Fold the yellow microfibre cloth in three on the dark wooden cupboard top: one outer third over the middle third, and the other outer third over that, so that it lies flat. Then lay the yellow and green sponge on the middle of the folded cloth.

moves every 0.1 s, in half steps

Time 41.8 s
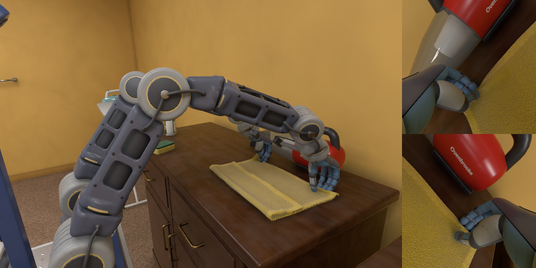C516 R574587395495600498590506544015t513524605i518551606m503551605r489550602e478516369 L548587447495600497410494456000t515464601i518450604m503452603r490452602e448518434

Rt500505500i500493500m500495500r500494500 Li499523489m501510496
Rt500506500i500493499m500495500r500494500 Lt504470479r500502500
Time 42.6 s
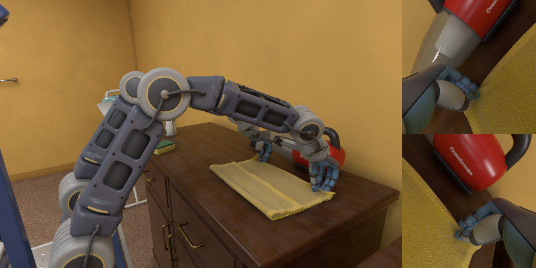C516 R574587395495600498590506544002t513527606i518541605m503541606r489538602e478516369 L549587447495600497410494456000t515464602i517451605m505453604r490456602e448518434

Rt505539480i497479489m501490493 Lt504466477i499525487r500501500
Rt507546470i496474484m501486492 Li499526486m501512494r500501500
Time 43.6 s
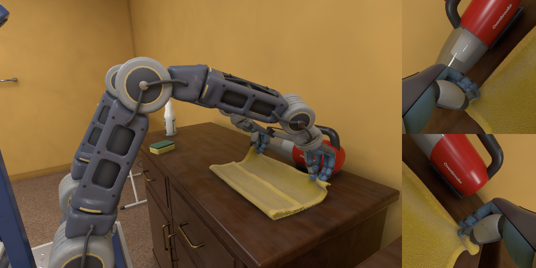C516 R570577393502600501590498544000t511532604i518541605m503541605r489538602e470511365 L545577445502600501410502456000t516464602i518451605m507454604r490458602e440512429

hold
Ri496474483
hold
R498498499
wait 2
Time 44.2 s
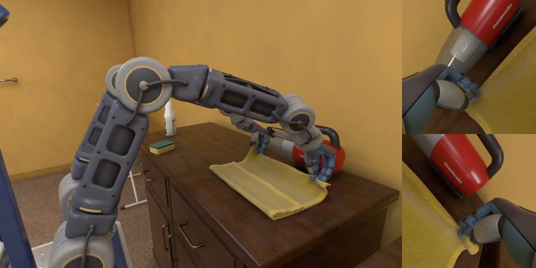C516 R570578393502600501590498544000t511532604i518541605m503541606r489538602e470511365 L545578445502600501410502456000t516464602i518451605m507454604r490458602e440512429

R495494497 L496494499
R481482491501500496500 L483482492501500498500
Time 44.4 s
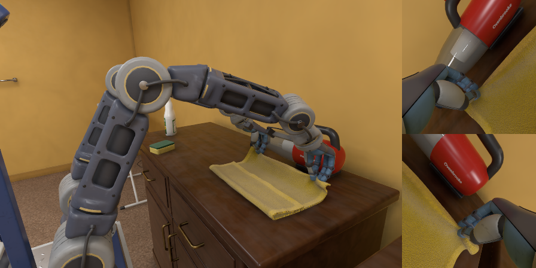C516 R570577393502600501590498544000t511532604i518541605m503541606r489538602e470510365 L545577445502600501410502456000t516464602i518451605m507454604r490458602e440512429

R461468482502500493500 L464468484504500493500
R441460472505500490500 L444460473505502490500
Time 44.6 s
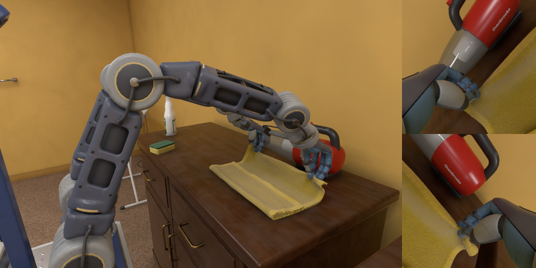C516 R567574392504600502590495544000t511532604i518541605m503541606r489538602e465508362 L541574443504600502410505456000t516464602i518451605m507454604r490458602e436510427

R424464462507502488500 L427462465505502488500
R415478459507502488500 L417476460505500488500
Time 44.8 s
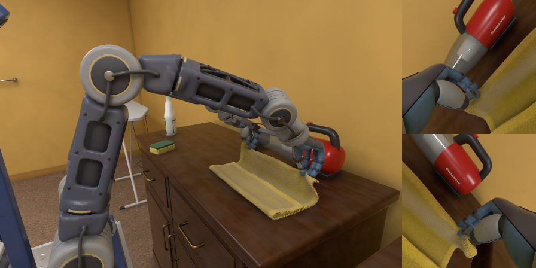C516 R561571389508600504590491544000t511532604i518541605m503541606r489538602e456504358 L536571441507600504410508457000t516463602i518451605m507454604r490458602e427505422

R410494458505500488500i496474484 L415494459507500488500
R412512457505500488500 L415512459507500488500
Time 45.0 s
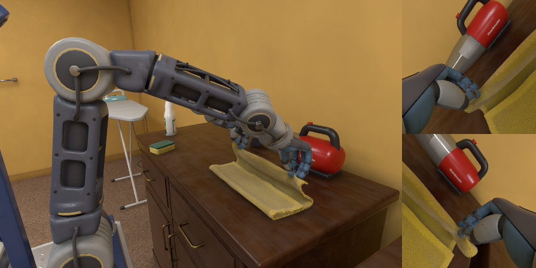C516 R552570385513599506589486543000t511532604i518540605m503541606r489538602e445502353 L527569437512599506411513457000t516463602i518451605m507454604r490458602e418502416

R417526458507500488500 L417526460505500488500
R430538467505498490500t509543471i496474483 L430538467505500490500
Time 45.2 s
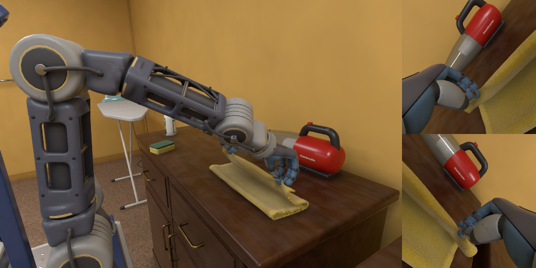C516 R541572379518598509588480542000t511532604i518540605m503541606r489538602e437501349 L517572432518598508412520457000t516463602i518451605m507454604r490458602e409501410

R446544472504498493500 L446544474504500493500
R463540482503500495500 L464540484503500495500
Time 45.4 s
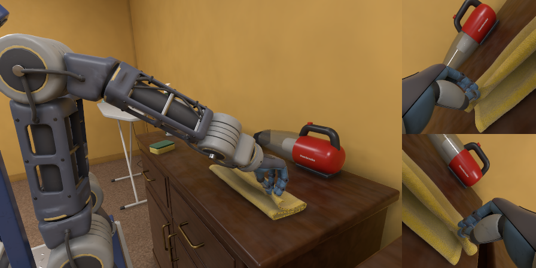C516 R535577376521597511587476542000t511532604i518541605m503541606r489538602e432501347 L511577429521597510412523458000t516463602i518451605m507454604r490458602e405501408

R478528488m502485491 L478530490
R490516495 L490516495
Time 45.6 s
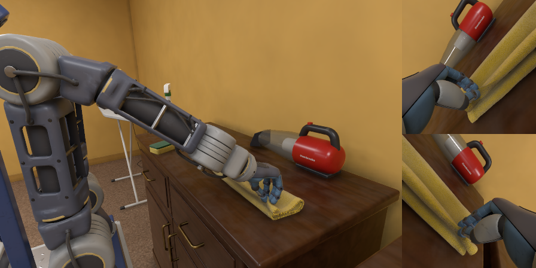C516 R533580375522597511587475542000t511532604i518541605m503541606r489538602e431501346 L509580428522597511412524458000t516463602i518451605m507454604r490458602e404501407

hold
Rt509542471
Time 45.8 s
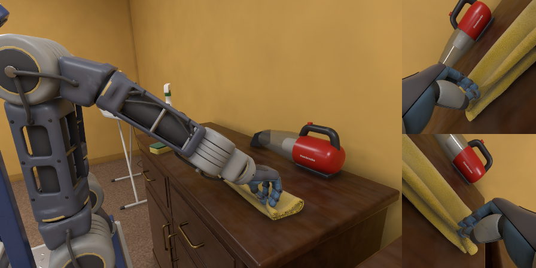C516 R532581375522597511587475542000t511532604i518541605m503541606r489538602e432501346 L508581427522597511412524458000t516463602i518451605m507454604r490458602e405501407

L500496500499500498500
hold
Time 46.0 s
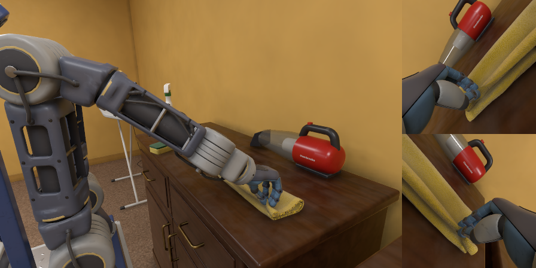C516 R533581375522597511587475542000t511532604i518541605m503541606r489538602e432501346 L508581427522597511412524458000t516463602i518451605m507454604r490458602e405501407

L498498499
hold
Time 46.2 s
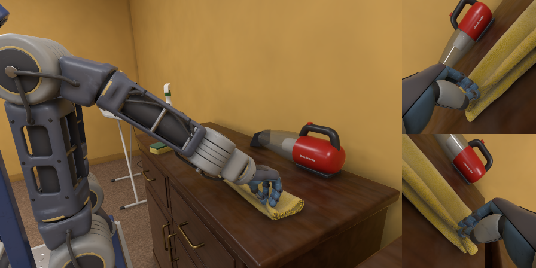C516 R533581375522597511587475542000t511532604i518541605m503541606r489538602e432501346 L508581427522597510413525458000t516463602i518451605m507454604r490458602e404501407

hold
R498496499t508541473i496474484r500501500 Lt503467478i498526487
